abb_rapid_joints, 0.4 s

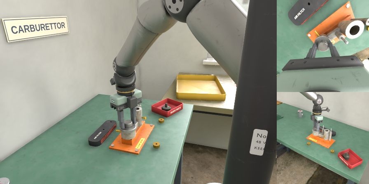R joints -77 39 -23 92 18 52 168, 313 489 95, 0 0 -100, 87 -50 0, 43. Torso joints 487. Camera -312 202 482, 87 33 -36, 35 -94 -3
MoveAbsJ [-76.6,38.9,-22.5,92.4,17.7,52.4,167.7], vmax, fine, tool0;
g_MoveTo 43.3;
Set_torso [486.8];

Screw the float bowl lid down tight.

MoveAbsJ [-73.3,38.2,-17.6,92.5,13.8,51.5,150.3], vmax, fine, tool0;
